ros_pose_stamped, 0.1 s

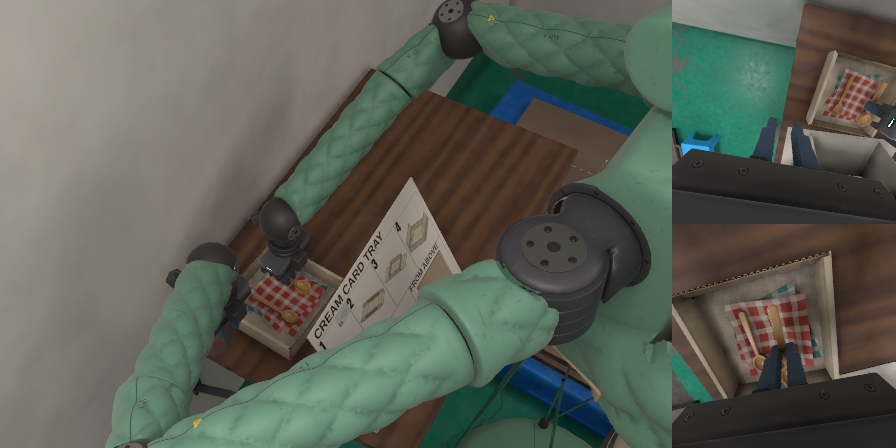R 622 270 72, 0 0 -100, 25 -97 0, 9. L 533 477 212, -1 -1 -100, 26 -96 1, 22. Base. Camera -150 799 1534, 45 -39 -81, -66 -75 -1
right_pose: {position: {x: 0.6216, y: 0.2703, z: 0.0723}, orientation: {x: 0.992, y: 0.128, z: 0.000, w: 0.002}}
right_gripper: {position: 0.0087}
left_pose: {position: {x: 0.5333, y: 0.4771, z: 0.2123}, orientation: {x: 0.991, y: 0.133, z: -0.004, w: 0.005}}
left_gripper: {position: 0.0216}
base: {forward: 0.0000, left: 0.0000, turn_left: 0.000}

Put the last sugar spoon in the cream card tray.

right_pose: {position: {x: 0.6191, y: 0.2757, z: 0.0606}, orientation: {x: 0.991, y: 0.134, z: 0.001, w: 0.001}}
right_gripper: {position: 0.0070}
left_pose: {position: {x: 0.5333, y: 0.4770, z: 0.2124}, orientation: {x: 0.991, y: 0.133, z: -0.003, w: 0.004}}
